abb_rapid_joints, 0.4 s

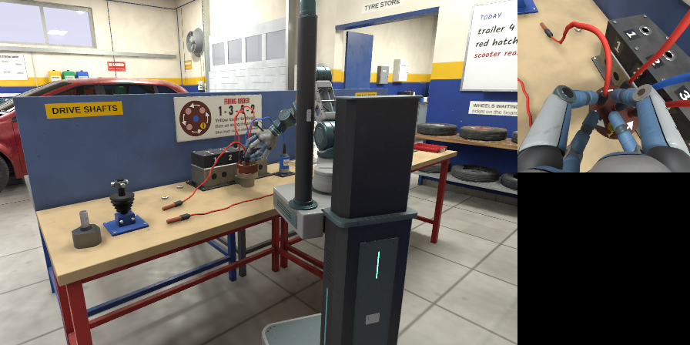R joints 25 -26 27 113 -45 17 71, 610 163 166, 20 68 -70, 71 -59 -37, 31, tips 0 -26 157, 30 0 159, 0 25 157, -25 0 157. Torso joints 581. Base. Camera -919 537 500, 93 -25 -26, -27 -96 -1
MoveAbsJ [25.2,-25.6,27.0,113.1,-45.4,17.1,71.4], vmax, fine, tool0;
g_MoveTo 31.5;
Set_thumb [0.0,-25.5,157.3];
Set_index [29.8,0.0,158.8];
Set_middle [0.0,25.0,157.1];
Set_ring [-24.9,0.0,157.3];
Set_torso [580.6];
Set_base [0.0,0.0,0.0];

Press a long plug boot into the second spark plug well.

MoveAbsJ [27.7,-26.1,21.8,114.1,-47.4,22.6,69.0], vmax, fine, tool0;
g_MoveTo 45.4;
Set_thumb [0.0,-32.0,157.3];
Set_index [33.9,0.0,157.4];
Set_middle [0.0,32.0,157.1];
Set_ring [-32.4,0.0,157.3];
